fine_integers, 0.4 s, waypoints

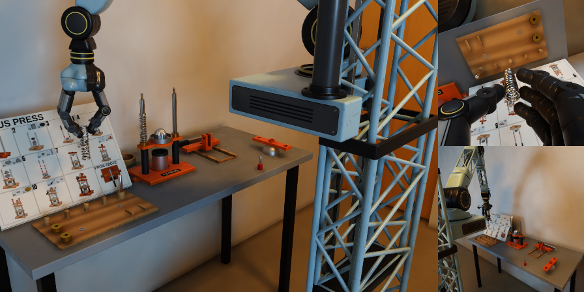R 558 404 264, 3 6 -100, 34 94 7, 19, tips 0 -21 175, 30 16 177, 0 22 178, -30 16 177. Base. Camera -520 963 629, 66 -67 -34, -71 -71 1
55796,40375,26438,5468,30768,1030,1949,0,-2110,17547,3035,1626,17698,0,2169,17842,-3034,1603,17722,0,0,0

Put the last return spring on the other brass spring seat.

55386,26772,31901,5486,30822,940,467,0,-1644,17388,3034,1592,17685,0,1602,17671,-3034,1575,17661,3,-2,0
